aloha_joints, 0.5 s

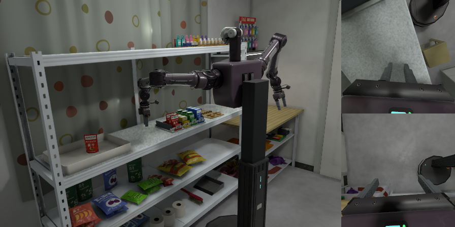R joints 9 137 -75 119 -38 15 78, 72 -591 126, -29 -9 -95, -20 98 -4, 110. L joints 120 77 -130 98 -73 5 2, 448 444 124, 9 -4 -100, -95 30 -10, 32. Torso joints 934. Base. Camera -1035 1256 633, 80 -55 -26, -58 -82 -5
[2.094, 1.352, -2.274, 1.710, -1.270, 0.086, 0.027, 0.29, 0.164, 2.386, -1.313, 2.072, -0.661, 0.254, 1.357, 1.00, 0.934, 0.000, 0.000, 0.000]

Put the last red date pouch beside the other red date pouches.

[2.114, 1.560, -2.172, 1.517, -1.355, 0.000, -0.521, 0.29, 0.163, 2.386, -1.312, 2.072, -0.662, 0.254, 1.358, 1.00, 0.934, 0.000, 0.000, 0.000]
